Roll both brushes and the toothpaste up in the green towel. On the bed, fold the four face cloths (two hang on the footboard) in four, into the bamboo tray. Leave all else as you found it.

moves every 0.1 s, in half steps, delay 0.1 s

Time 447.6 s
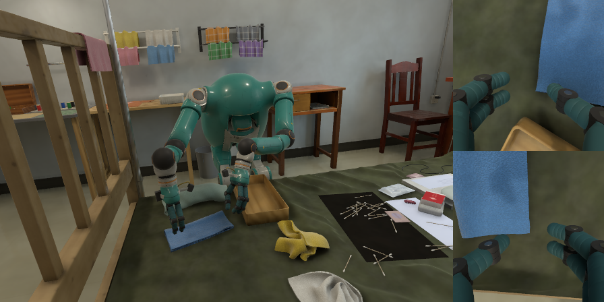C518 R449621439505599491547489412042t500470646i512529647m488529647e438579517 L497622464471586457444521580042t500530646i512471647m488471646e562583545

hold
R503500504502506500500t500492500i500508500m500508500 L506490501
R507500507502514500500t500486500i500514500m500514500 L516480502498502502500e524498497
R512502512502524500500 L529470502499504506500
R516506516504532501500 L537462503499506508500
R517508520504536501500 L543458504499506508500
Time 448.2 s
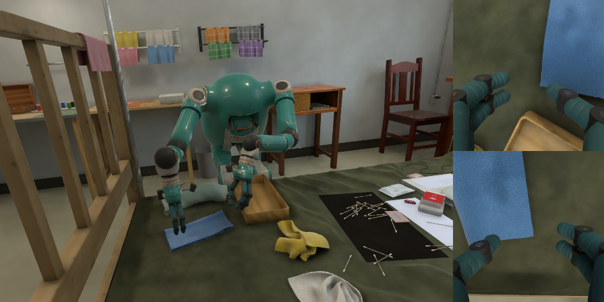C518 R451622441504600492534491407066t500457646i512541647m488541647e439580517 L502617464467584457445520581042t500530646i512471647m488471646e567583545

R517506520504536499500 L545460504499506508500
R517506520504536499500 L547462503499506508500
R519506517504536499500 L549464503499506508500
R519508519504536499500 L551464503499506508500
R517508520504536499500 L553466502499506508500
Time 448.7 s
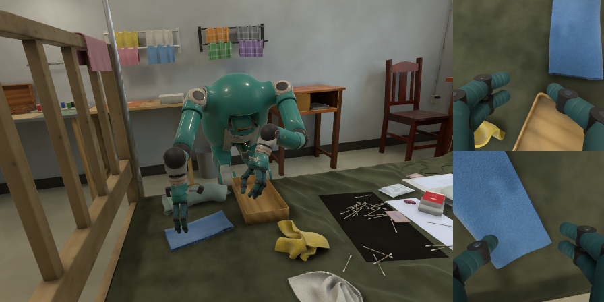C518 R456624447502600495498495400070t500456646i512543647m488543647e444586520 L516605465458581459449517584042t500530646i512471647m488471646e581584546

R517508520504534499500 L555468500499506508500
R519508519504534499500 L557470500499506508500
R519508519504536499500 L559472501497506508500
R519510521502536500500 L559474501493504507500
R517510522502534502500 L563476499491504505500
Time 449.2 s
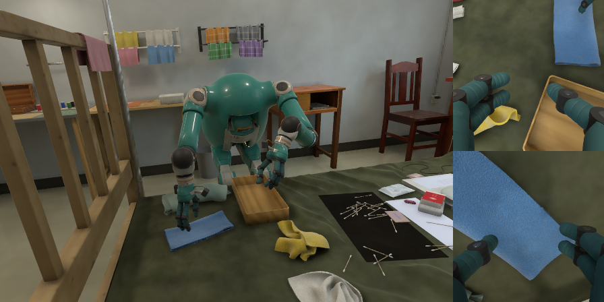C518 R461626452501600497465497406070t500456646i512543647m488543647e449591524 L531597466450576458452516586042t500530646i512471647m488471646e592585549

R517512522502534502500e528520514 L564478499493504505500
R519512521502534500500 L566478498493502505500
R519512521502534500500 L571478500493502507500
R519512521502536500500e506516515 L573478499491504507500
R520514523502536500500e490514514 L576480497491504505500
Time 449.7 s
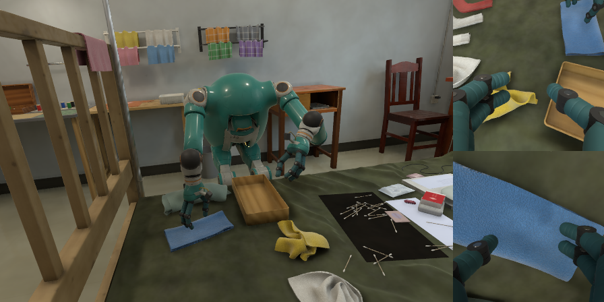C518 R467629458500600499436499423070t500456646i512543647m488543647e454596528 L550590466445569454454520586042t500530646i512471647m488471646e604585554

R517514522502534500500e484512514 L576484497493504505500
R517514522502534500500e486510512 L578484497493502505500
R517514520502532500500e490510514 L574488497493502505500
R517512518500528500500e496510513 L566490496495502505500
R512510514500520500500e497508510 L550492497494502503500
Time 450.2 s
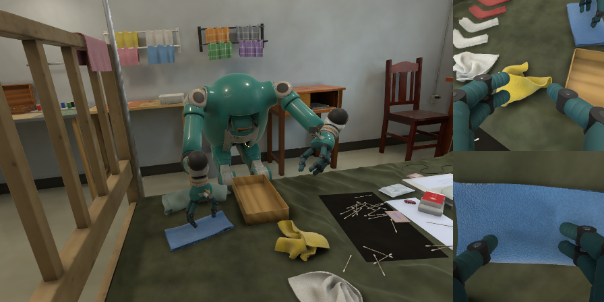C518 R471632464500600500417500444070t500456646i512543647m488543647e451599531 L568587465441564451455524586042t500530646i512471647m488471646e612584559

R508508511502514500500e499506506 L534496499496502503500
L518498499
hold
hold
L500500500
Rt500510500i500511500m500510500
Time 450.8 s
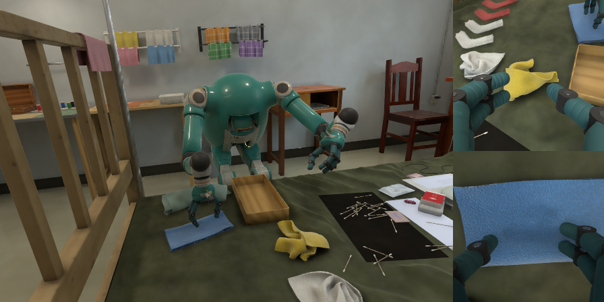C518 R472634466500600501413500451070t500456646i512543647m488543647e451600532 L574586465439562451456525586042t500530646i512471647m488471646e615583560

Rt500520501i500511501m500512501
Ri500510501m500510501
Rt500518501i500507501m500507501
Rt500518499i500507501m500507501
Ri500507500m500507500
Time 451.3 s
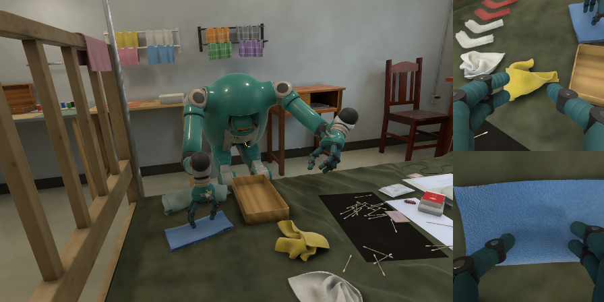C518 R472634466500600501413500451059t500481647i512557648m488557648e451600532 L574586465439562451456525586042t500530646i512471647m488471646e615583560

Ri500508500m500507500
Ri500508499m500508499
Ri500507499m500507499
Ri500507499m500507499
Ri500507499m500506499
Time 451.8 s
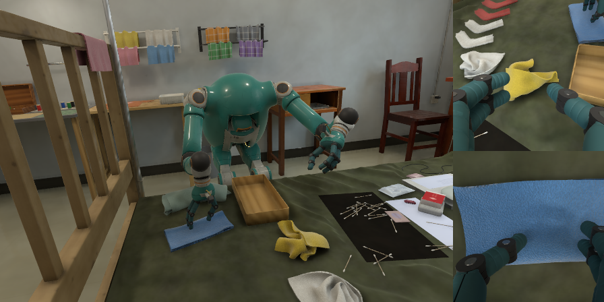C518 R472634466500600501413500451060t500489646i512567648m488567648e451600532 L574586465439562451456525586042t500530646i512471647m488471646e615583560

Rm500506499
hold
R500502500i500501500
R500508500
R500516500
R500518500498500500500
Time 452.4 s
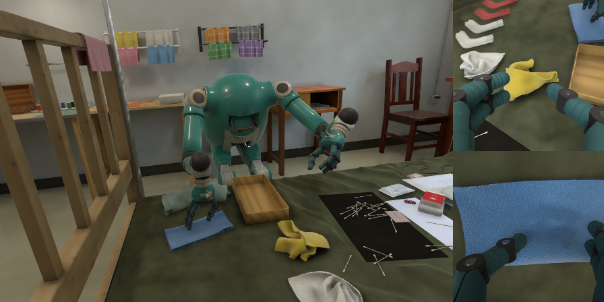C518 R472635466500600501413500451067t500490646i512574647m488574646e451600533 L574586465439562451456525586042t500530646i512471647m488471646e615583560

R500518502
R500520500498502502500
R500518500
R502510500
hold
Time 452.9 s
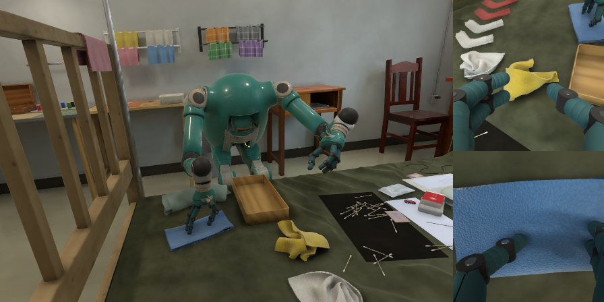C518 R472639466499600499412499452067t500490646i512574647m488574646e451602534 L574586465439562451456525586042t500530646i512471647m488471646e615583560

hold
R500502500t500499500i500499499m500497500
Ri500498499m500495500
Ri500496500m500495500
Ri500494501m500493501
Ri500492501m500492501
Ri500492501m500492501
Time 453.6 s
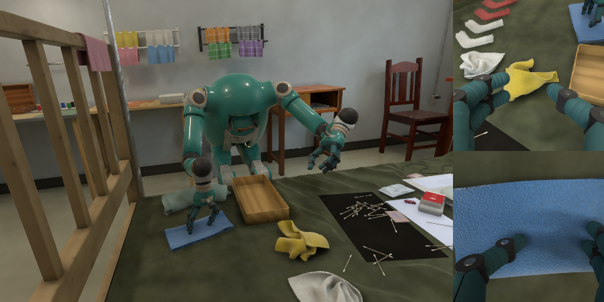C518 R472639466499600499412498452062t500490645i512570646m488568647e451602534 L574586465439562451456525586042t500530646i512471647m488471646e615583560

Ri500492500m500492500
Ri500492500m500492500
Ri500492500m500493500
Ri500494500
hold
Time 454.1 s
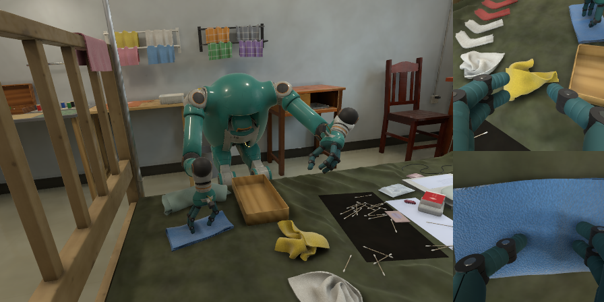C518 R472639466498600499412498452051t500490645i512558646m488558647e451602534 L574586465439562451456525586042t500530646i512471647m488471646e615583560

hold
Ri500491500m500492500
Ri500482500m500483500
Rm500483500
hold
Ri500494500
hold
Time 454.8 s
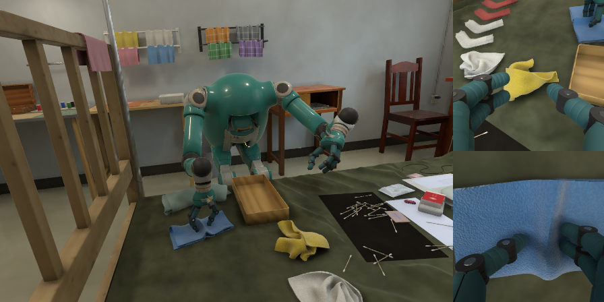C518 R472639466498600499412498452035t500490645i512542646m488542647e451602534 L574586465439562451456525586042t500530646i512471647m488471646e615583560

hold
hold
hold
hold
R502500500
hold
hold
hold
Ri500489500m500489500
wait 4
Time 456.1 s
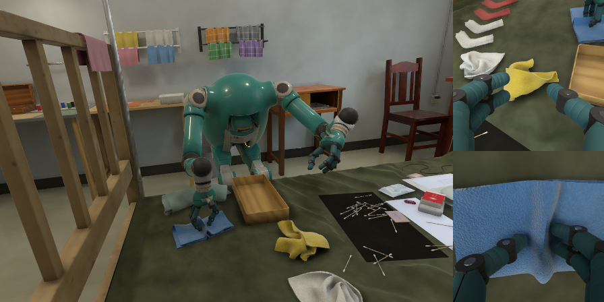C518 R472639466499600499412498452025t500490645i512532647m488532647e451602534 L574586465439562451456525586042t500530646i512471647m488471646e615583560

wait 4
Ri500486500m500486500
hold
hold
hold
Rm500496499
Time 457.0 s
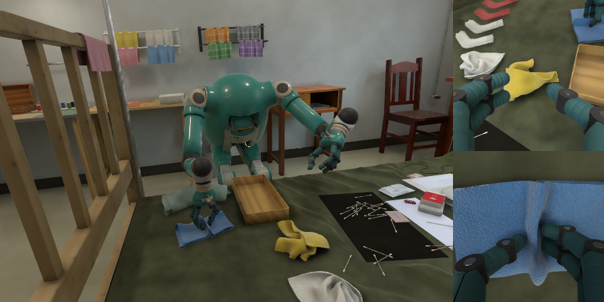C518 R472639465499600499412498452014t500489645i512521647m488521647e451601534 L574586465439562451456525586042t500530646i512471647m488471646e615583560

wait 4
Rt500505500i500494500m500494500
hold
Rt500505500i500494500m500494500
Rt500506500i500493499m500492499
Rt500507499i500492499m500492499
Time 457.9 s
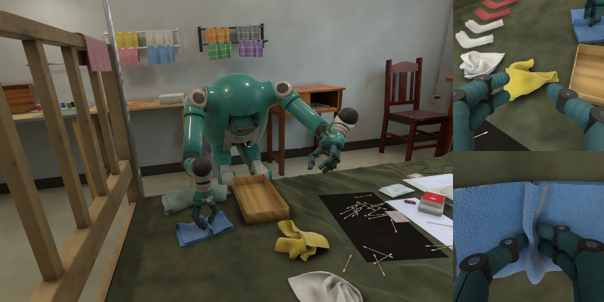C518 R472639465499600499412498452007t500492647i512516648m488517648e451601534 L574586465439562451456525586042t500530646i512471647m488471646e615583560

Rt500502499i500492499m500491499
Rt500505498i500495498m500494498
Rt500510495i500491496m500491496
Rt500515493i500489495m500488495
Rt500515493i500488495m500487495
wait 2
R500496502
R500488502
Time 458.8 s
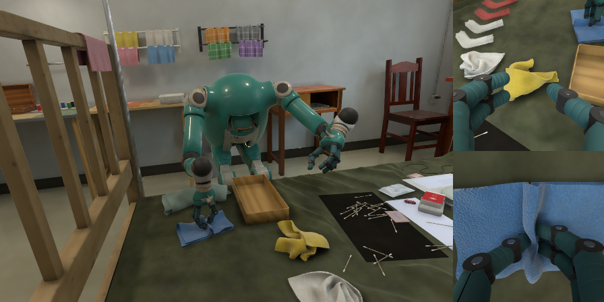C518 R472639466499600499412499452003t500495646i512514647m488515648e451601534 L574586465439562451456525586042t500530646i512471647m488471646e615583560

R500478500
R500468498i500489496
R500464498e471480482
R498466498e448472477
R498470498e448472477
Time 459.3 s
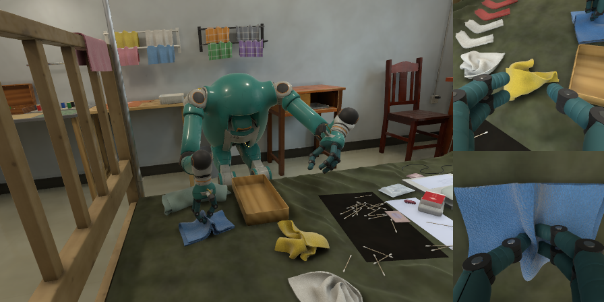C518 R472631465498600499412498452002t500495646i512514647m488515648e446598530 L574585465439562451456525586042t500530646i512471647m488471646e615582560

R500472500e461474481
R500478500e474480488
R500484500e485486492
hold
hold
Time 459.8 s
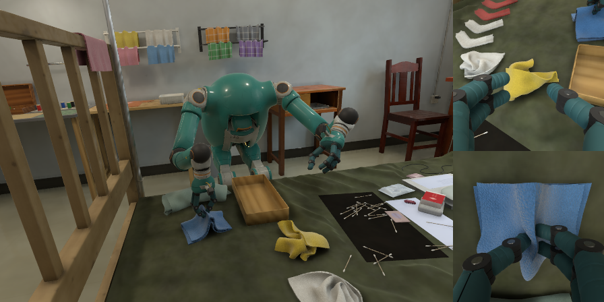C518 R472626466499600500412498452002t500495646i512514647m488515648e440593527 L574586465439562451456525586042t500530646i512471647m488471646e615582560

hold
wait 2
R500484500500496500500e485486492
R502466500500492500500e471470482
R506444499500488498500e461452471
R510432501502484498500e461440465
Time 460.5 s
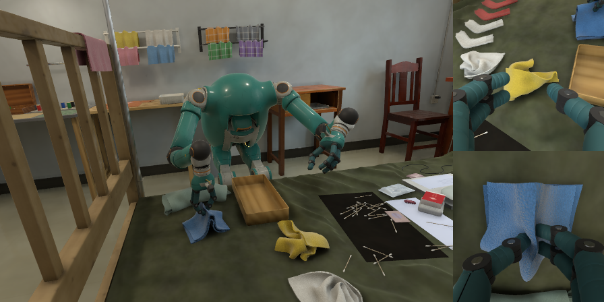C518 R472623466499600500414499449002t500495646i512514647m488515648e437590525 L574586465439562451456525586042t500530646i512471647m488471646e615582560

R512432500502484498500e469440466
R516442502500482498500e480448473
R523456505500478498500e487458480
R527464508500472498500e491462483
R536470513500470498500e493462483
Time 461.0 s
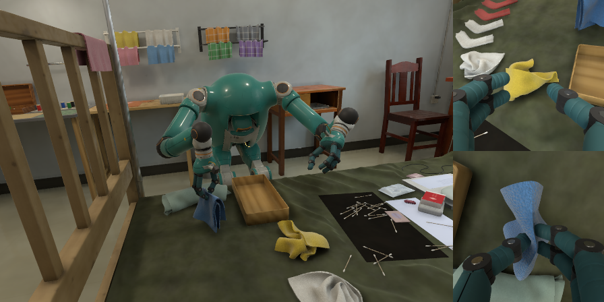C518 R477606467500600500425500434002t500495646i512514647m488514648e429574517 L574585465439562451456525586042t500530646i512471647m488471646e615583560

R545472518498470498500e495460482 L500500500
R554476522497468496500e499460482
R558478526497468496500e505460481
R561484528498468498500e511462480
R559488528498468498500m500489496e513462480
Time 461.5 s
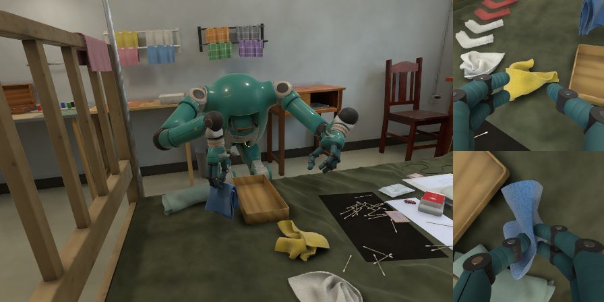C518 R489600472502600498445500416002t500495646i512514647m488514647e430565513 L574585464439562451456525586042t500530646i512471647m488471646e615582560

R559492528498468498500e515462482
R556494526498470498500e520466483
R555498528500470500500e528480486
R555502528500470502500e534484485
R557502530498468502500e536482485
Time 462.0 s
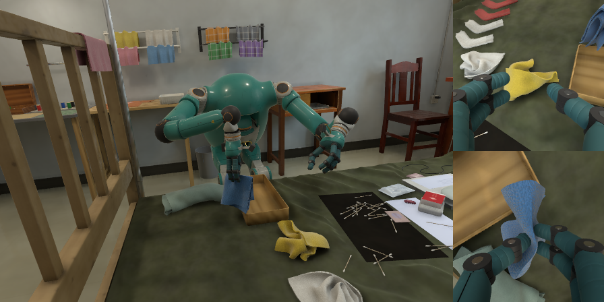C518 R506598480503600497474498403001t500495646i512514647m488513647e437556507 L574585464439562451456525586042t500530646i512471647m488471646e615583560

R555502530496468503500e539488488
R553502533498468502500
R551504529498470502500
R546508528498470502500
R542512526498472502500
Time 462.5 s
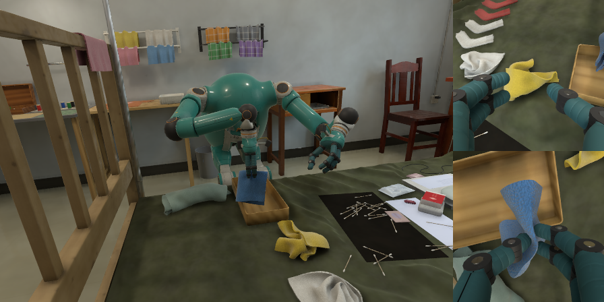C518 R520599488502600496503496400001t500495646i512514647m488513647e448555505 L574586464439562451456525586042t500530646i512471647m488471646e615582560

R534526523498480502500
R527538518500488500500
R518536514500492500500
R512526510500494500500
R507514505
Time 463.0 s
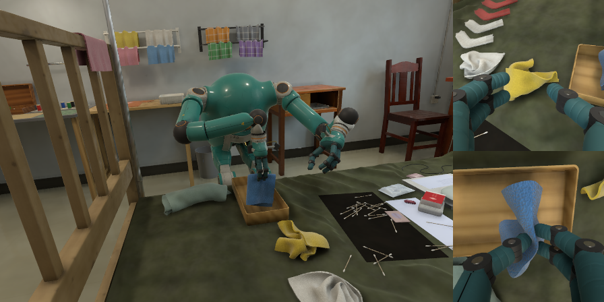C518 R527606493501600495517495402001t500495646i512514647m488513647e454558505 L574586464439562451456525586042t500530646i512471647m488471646e615582560

hold
hold
hold
hold
hold
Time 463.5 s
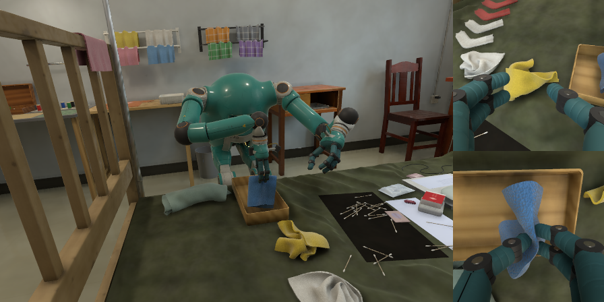C518 R528608494501600495518495402001t500495646i512514647m488513647e454559505 L574585464439562451456525586042t500530646i512471647m488471646e615582560

hold
hold
hold
hold
hold
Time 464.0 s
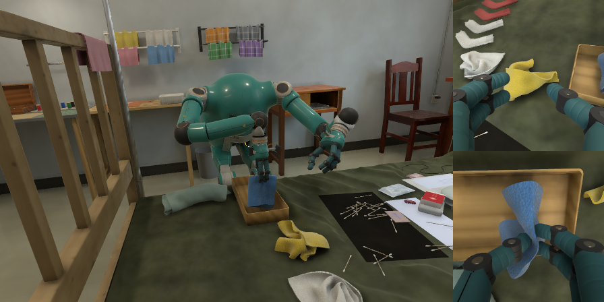C518 R528608494501600495518495402001t500495646i512514647m488513647e454559505 L574586464439562451456525586042t500530646i512471647m488471646e615582560

hold
R500502500
R498508502
R497516505498498500500
R495526509
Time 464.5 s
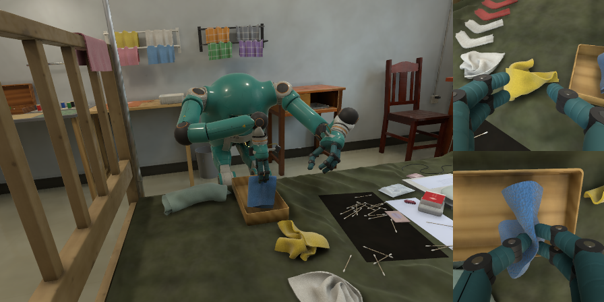C518 R528609494501600495518495402001t500495646i512514647m488513647e454560506 L574586465439562451456525586042t500530646i512471647m488471646e615582560

R496530513498500500500
R495528519496500499500
R496522525492500497500
R494518529492500497500
R493516535492500499500
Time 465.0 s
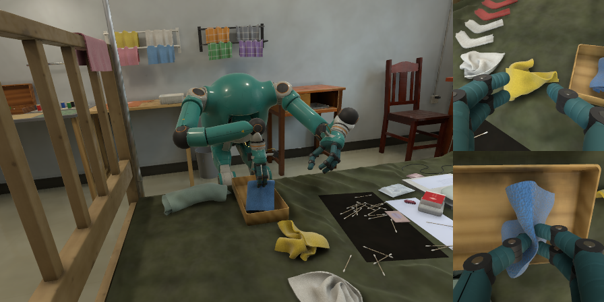C518 R527616498502600491519491402001t500495646i512514647m488513647e452564507 L574586464439562451456525586042t500530646i512471647m488471646e615582560

R493514537492500499500e492508503
R494514539492500499500
R493516537494500499500
R493518537494500499500
R495518535494500499500
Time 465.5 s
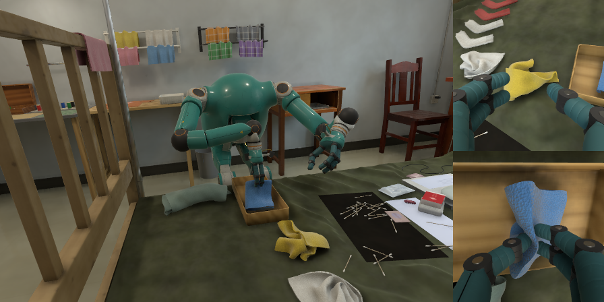C518 R525620508503599484518484403001t500495646i512514647m488513647e449568509 L574586465439562451456525586042t500530646i512471647m488471646e615583560

R495518535494500499500
R495518533494500499500
R495518535494500499500
R493518535494500499500
R493518533494500499500
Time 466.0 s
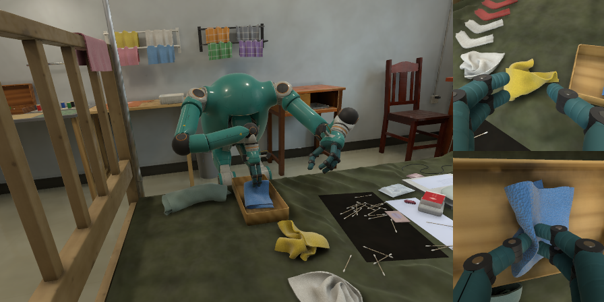C518 R523625519504597477518477404001t500496646i512514647m488513647e449574512 L574585464439562451456525586042t500530646i512471647m488471646e615583560

R495520533
R495520533e503512508
R495520533
R494520531
R494520529
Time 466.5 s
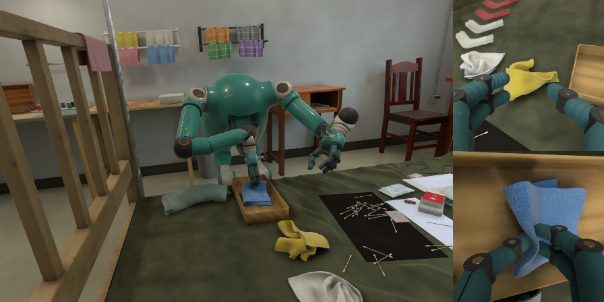C518 R521630526505597475518475405001t500496646i512514647m488513647e450577513 L574585464439562451456525586042t500530646i512471647m488471646e615582560

R496516525
R497512521
R498510514
R499504506
hold
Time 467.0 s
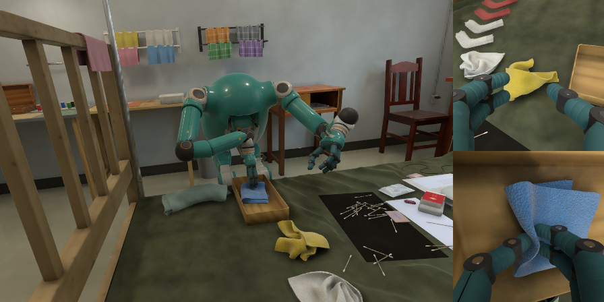C518 R520634533505597475518475405001t500496646i512514647m488513647e450581516 L574586465439562451456525586042t500530646i512471647m488471646e615582560

R500500500
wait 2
R500492500
R502484498504500499500
R503472493506500501500
R503464492508500501500e504476483
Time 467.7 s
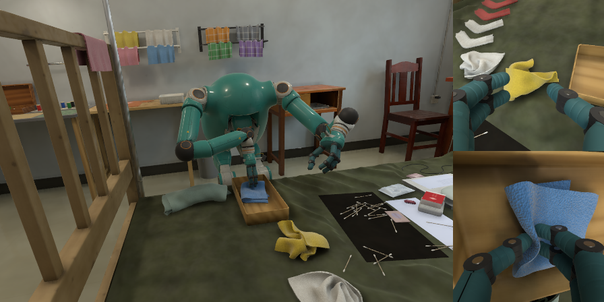C518 R520632533505597477518477404001t500496646i512514647m488513647e450580515 L574586465439562451456525586042t500530646i512471647m488471646e615582560

R503462492508500501500e505462477
R501462492508500503500e506452473
R501460492508500503500e505458479
R503460493510500503500e504468485
R503458493512498502500e502462484
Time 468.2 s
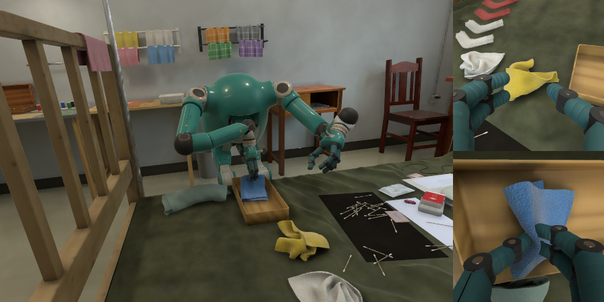C518 R521621531503599485518484403001t500496646i512514647m488513647e451570510 L574585464439562451456525586042t500530646i512471647m488471646e615582560

R501456494512498502500e501450480
R501454494514500502500e499454482
R501458494517500504500
R501472490515500504500
R502488488512500502500
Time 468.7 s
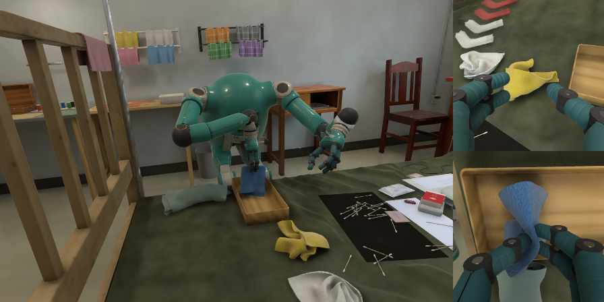C518 R521610529500600498519498402001t500495646i512514647m488513647e451560506 L574586465439562451456525586042t500530646i512471647m488471646e615582560

R505504477512500502500
R505514467510500503500
R506522461510500503500
R508524458510500501500
R508522460510500501500
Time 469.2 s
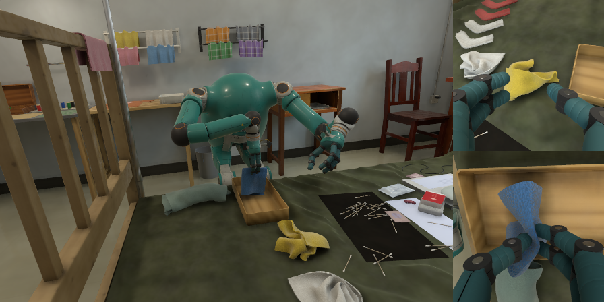C518 R523612521498600508518509402001t500495646i512513647m488513647e450561506 L574585465439562451456525586042t500530646i512471647m488471646e615582560

R507520463510498503500
R505520465510498503500
R505518465510500503500
R507518465510500503500
R507520465510500501500
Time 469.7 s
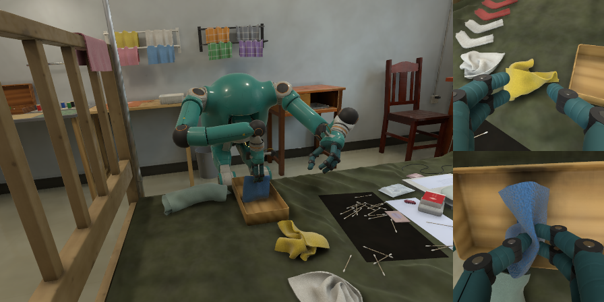C518 R525618512496598519518519404001t500495646i512513647m488513647e453563506 L574585465439562451456525586042t500530646i512471647m488471646e615582560

R505520465508500501500
R505522467508500501500
R508522469508500501500
R505524467506500501500
R505522467504500501500
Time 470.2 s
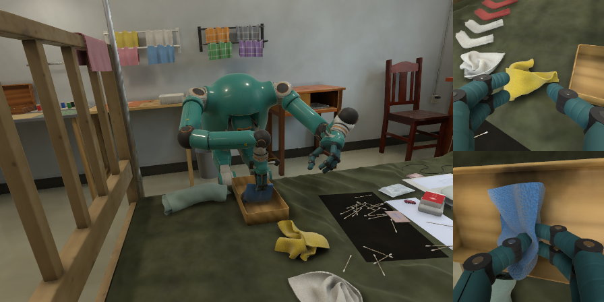C518 R526623503495596527518528406001t500495646i512513647m488513647e458564507 L574586465439562451456525586042t500530646i512471647m488471646e615582560

R506524469504500501500
R506526469
R506526471
R504522475496500501500
R505520477496500499500
